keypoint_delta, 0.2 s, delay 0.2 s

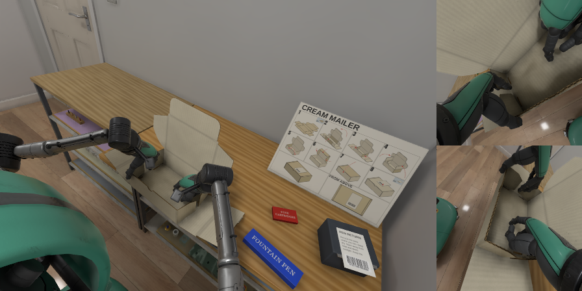R -14 577 410, 7 99 -8, -62 10 78, 0, tips 33 79 95, 28 112 120, 5 40 64, -10 37 59, -22 38 54. L -188 539 501, -29 96 0, -55 -17 -82, 81, tips 15 2 124, 20 -84 129, 6 -105 125, -14 -100 121, -28 -98 106. Base. Camera 1354, 9 62 78, 99 -14 0

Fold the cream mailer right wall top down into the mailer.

R497509502507498492507499492t500500500i500495503m500500500r500500500l500500500 L501501502502501505496499496t513500502i500498500m500499500r500498500l500498500 B500500500
